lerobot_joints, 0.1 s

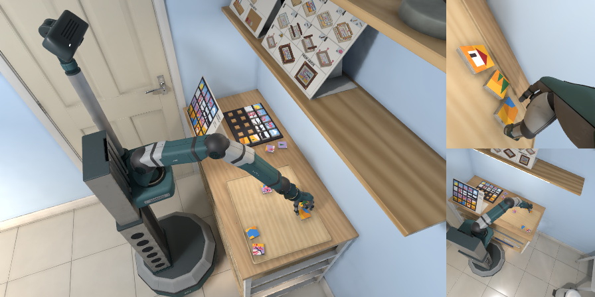R joints 28 63 74 1 -32, 692 -336 45, -1 -35 -94, 100 -4 0, 37, tips 15 11 124, 15 82 125, 7 44 74. Torso joints 677. Base. Camera 178 -784 1227, 19 62 -76, 93 -35 -6
{"j1.pos": 27.6, "j2.pos": 63.2, "j3.pos": 74.3, "j4.pos": 0.7, "j5.pos": -32.1, "grip.pos": 39, "thumb_x.pos": 15.3, "thumb_y.pos": 10.5, "thumb_z.pos": 124.3, "index_x.pos": 15.4, "index_y.pos": 82.1, "index_z.pos": 125.3, "middle_x.pos": 6.6, "middle_y.pos": 43.7, "middle_z.pos": 73.9, "t1.pos": 677.2, "forward.pos": 0.0, "left.pos": 0.0, "turn_left.pos": 0.0}

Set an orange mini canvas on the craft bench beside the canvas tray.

{"j1.pos": 27.5, "j2.pos": 65.1, "j3.pos": 73.2, "j4.pos": -0.1, "j5.pos": -32.1, "grip.pos": 39, "thumb_x.pos": 15.1, "thumb_y.pos": 11.2, "thumb_z.pos": 124.4, "index_x.pos": 15.4, "index_y.pos": 82.3, "index_z.pos": 125.3, "middle_x.pos": 6.6, "middle_y.pos": 43.6, "middle_z.pos": 73.6, "t1.pos": 677.2, "forward.pos": 0.1, "left.pos": 0.0, "turn_left.pos": 0.0}
